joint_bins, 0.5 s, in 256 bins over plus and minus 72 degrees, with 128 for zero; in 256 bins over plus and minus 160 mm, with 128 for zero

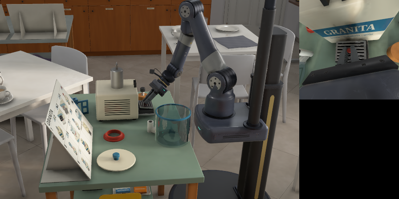R joints 48 38 122 96 41 -150, 406 -168 61, 70 20 -69, 24 -97 -4, 12. Torso joints 422. Base. Camera 622 1689 951, -11 -90 -43, -99 12 1

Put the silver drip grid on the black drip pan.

124 126 127 124 118 134 0 128 128 128 128
